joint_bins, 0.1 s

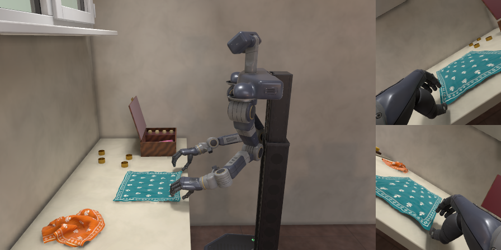R joints 11 -29 -28 108 7 -15 -12, 393 -17 839, 45 28 -85, 84 19 50, 41, tips 15 19 124, 21 75 125, 4 75 125, -12 75 122, -28 76 109. L joints 63 -30 -3 111 69 -64 -81, 352 279 839, 51 -15 -85, -86 -4 -51, 40, tips 15 -19 125, 21 -74 125, 4 -74 126, -13 -74 122, -28 -77 109. Torso joints 614. Base. Camera 181 1463 1542, 10 -95 -29, -99 -11 0

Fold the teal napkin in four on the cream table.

131 128 127 135 125 117 129 108 128 128 128 128 128 128 128 128 128 128 128 128 128 128 128 127 130 129 134 120 125 138 106 128 128 128 128 128 128 128 128 128 128 128 128 128 128 128 128 128 128 128
